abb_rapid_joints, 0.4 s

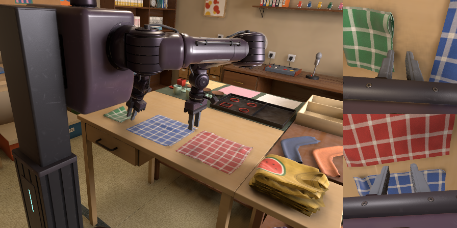R joints 93 35 -109 99 -72 -1 63, 470 -150 862, 0 0 -100, -100 0 0, 36. L joints 93 25 -125 100 -76 -9 165, 428 204 807, 2 34 -94, 0 -94 -34, 20. Torso joints 729. Base. Camera -388 -655 1332, 74 55 -39, 61 -79 6
T_ROB_R: MoveAbsJ [92.6,35.4,-109.2,98.9,-72.1,-0.8,62.9], vmax, fine, tool0;
T_ROB_R: g_MoveTo 36.1;
T_ROB_L: MoveAbsJ [93.0,24.8,-124.5,99.8,-75.6,-9.3,165.3], vmax, fine, tool0;
T_ROB_L: g_MoveTo 19.8;
Set_torso [729.2];
Set_base [0.0,0.0,0.0];

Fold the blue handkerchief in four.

T_ROB_R: MoveAbsJ [93.0,35.5,-109.0,99.2,-72.5,-0.5,63.0], vmax, fine, tool0;
T_ROB_L: MoveAbsJ [97.7,29.6,-122.6,104.7,-74.0,-5.0,163.9], vmax, fine, tool0;
Set_torso [725.3];
Set_base [0.0,-0.1,0.0];
